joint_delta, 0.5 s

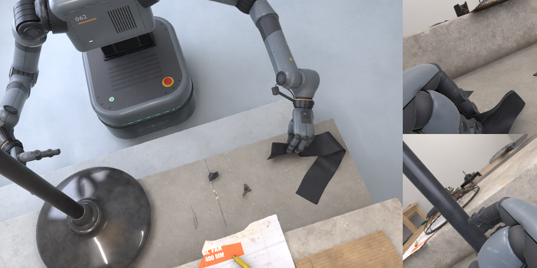R joints -8 30 18 129 77 -47 49, 542 -269 221, 35 92 -18, 94 -34 9, 96, tips 17 -13 122, 29 106 124, 6 107 125, -18 107 121. L joints 8 63 -7 87 96 -34 -15, 629 442 35, 31 -38 -87, -93 7 -37, 0, tips 18 -39 124, 24 -52 125, 6 -47 124, -14 -43 56. Torso joints 152. Camera 1102 163 1302, -44 1 -90, 27 95 -12

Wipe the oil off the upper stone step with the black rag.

Lt501484494i499512495m500506497r500500500
